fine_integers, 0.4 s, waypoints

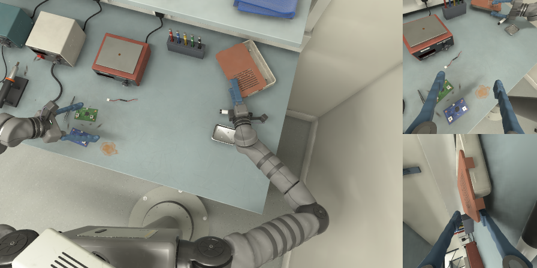R 646 -329 48, 95 17 -27, -26 -4 -96, 44. L 451 203 155, 32 -53 -79, -85 -52 0, 124. Camera 210 -216 1104, 22 1 -98, 3 -100 0
64641,-32909,4826,-14930,12617,-9525,4400,45076,20340,15536,23520,-13212,8116,12397

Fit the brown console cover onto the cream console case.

65126,-28132,4174,-14554,15891,-9756,509,45080,20343,15535,23480,-13220,8221,12397
